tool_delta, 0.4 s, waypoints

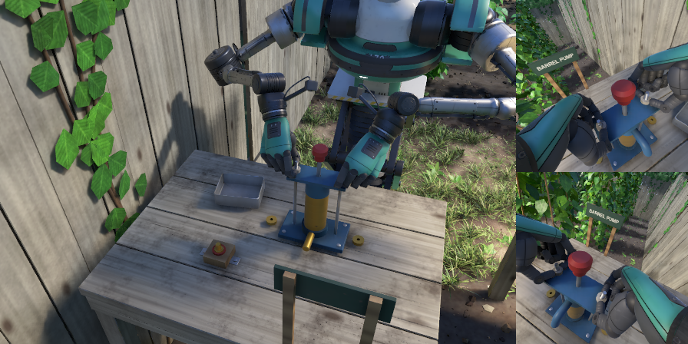R 72 645 810, 36 93 -8, -22 0 -98, 6, tips 18 32 106, 18 62 108, 7 44 66, -10 40 59, -21 40 54. L 172 645 771, -32 93 19, 49 -1 87, 6, tips 18 -32 106, 18 -62 107, 6 -44 67, -10 -40 59, -21 -40 54. Base. Camera 833, -2 62 78, 100 3 0

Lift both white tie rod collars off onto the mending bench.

R510500465501500499497t500501499i500497499m500501498r499503499l500501499 L510500465500500500498t499500500i500503499m500499497r499497497l500499498 B499501500
